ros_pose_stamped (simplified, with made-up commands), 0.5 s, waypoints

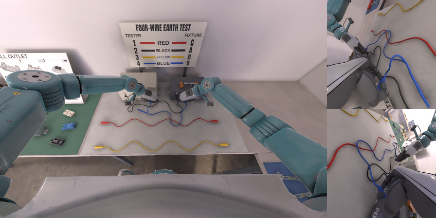R 558 -145 35, 35 -12 -93, 1 99 -12, 2, tips 17 34 106, 18 57 108, 7 45 62. L 557 75 37, 33 10 -94, 3 99 12, 2, tips 18 -34 106, 19 -57 107, 7 -45 62. Base. Head -1 56. Camera 126 -1 588, 56 -1 -83, -1 -100 0
right_pose: {position: {x: 0.5576, y: -0.1451, z: 0.0351}, orientation: {x: -0.004, y: 0.982, z: -0.061, w: 0.177}}
right_gripper: {position: 0.0016}
right_thumb: {thumb_x: 0.0171, thumb_y: 0.0343, thumb_z: 0.1059}
right_index: {index_x: 0.0184, index_y: 0.0572, index_z: 0.1079}
right_middle: {middle_x: 0.0067, middle_y: 0.0447, middle_z: 0.0625}
left_pose: {position: {x: 0.5569, y: 0.0753, z: 0.0367}, orientation: {x: 0.023, y: 0.984, z: 0.057, w: 0.166}}
left_gripper: {position: 0.0019}
left_thumb: {thumb_x: 0.0178, thumb_y: -0.0340, thumb_z: 0.1062}
left_index: {index_x: 0.0190, index_y: -0.0573, index_z: 0.1075}
left_middle: {middle_x: 0.0068, middle_y: -0.0446, middle_z: 0.0624}
base: {forward: 0.0000, left: 0.0000, turn_left: 0.000}
head: {pan: -0.011, tilt: 0.976}

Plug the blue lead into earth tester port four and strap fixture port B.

right_pose: {position: {x: 0.5666, y: -0.1448, z: 0.0358}, orientation: {x: -0.008, y: 0.982, z: -0.060, w: 0.178}}
right_gripper: {position: 0.0000}
right_thumb: {thumb_x: 0.0171, thumb_y: 0.0373, thumb_z: 0.1039}
right_index: {index_x: 0.0194, index_y: 0.0521, index_z: 0.1050}
right_middle: {middle_x: 0.0067, middle_y: 0.0448, middle_z: 0.0625}
left_pose: {position: {x: 0.5654, y: 0.0752, z: 0.0366}, orientation: {x: 0.023, y: 0.984, z: 0.057, w: 0.166}}
left_gripper: {position: 0.0001}
left_thumb: {thumb_x: 0.0180, thumb_y: -0.0372, thumb_z: 0.1049}
left_index: {index_x: 0.0196, index_y: -0.0532, index_z: 0.1053}
left_middle: {middle_x: 0.0068, middle_y: -0.0447, middle_z: 0.0624}
base: {forward: 0.0001, left: 0.0000, turn_left: 0.000}
head: {pan: -0.014, tilt: 0.976}
